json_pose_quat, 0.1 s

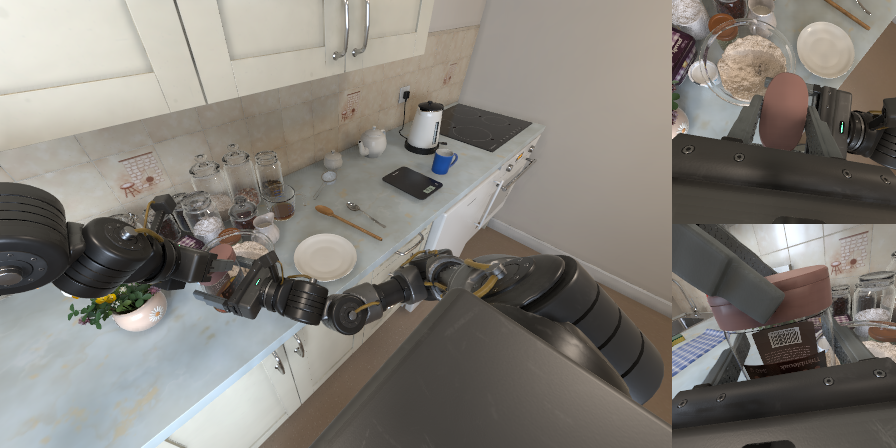R 536 -100 197, 87 50 0, 50 -87 0, 87. L 519 -108 254, 32 -55 -77, -87 -50 0, 49. Camera 112 -57 655, 55 -50 -67, -68 -74 0
{"right": {"position": [0.536, -0.100, 0.197], "rotation": [0.183, -0.684, -0.183, -0.682], "gripper": 0.087}, "left": {"position": [0.519, -0.108, 0.254], "rotation": [0.171, 0.815, -0.469, 0.293], "gripper": 0.049}}

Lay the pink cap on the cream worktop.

{"right": {"gripper": 0.077}, "left": {"position": [0.519, -0.108, 0.261], "rotation": [0.171, 0.815, -0.469, 0.294], "gripper": 0.039}}
